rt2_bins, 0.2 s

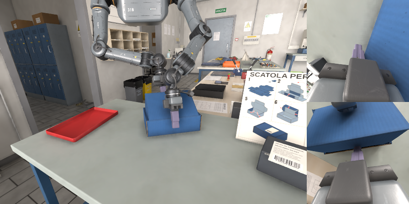R 372 91 121, 45 6 -89, 12 -99 0, 0. L 557 121 58, 33 4 -94, -94 -11 -33, 0. Base. Camera 1115 15 377, -94 2 -35, 4 100 -4

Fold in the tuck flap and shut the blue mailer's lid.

0 129 128 122 125 150 128 255 130 128 124 128 128 128 255 128 128 128
